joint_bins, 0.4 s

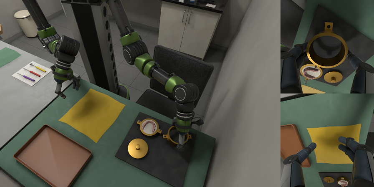R joints -50 14 108 -44 -100 -125, 448 83 138, 9 -4 -99, -93 36 -10, 58, tips 0 -38 145, 12 37 147, -12 37 147. L joints 45 34 66 25 -68 140, 569 641 68, 0 0 -100, 99 12 0, 88, tips 0 53 145, 12 -52 147, -12 -51 147. Torso joints 619. Base. Camera 914 519 779, -62 -10 -78, -15 99 0

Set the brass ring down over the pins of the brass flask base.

128 128 128 128 128 128 117 128 128 128 128 128 128 128 128 128 121 107 174 138 95 116 146 128 128 128 128 128 128 128 128 128 128 128 128 128
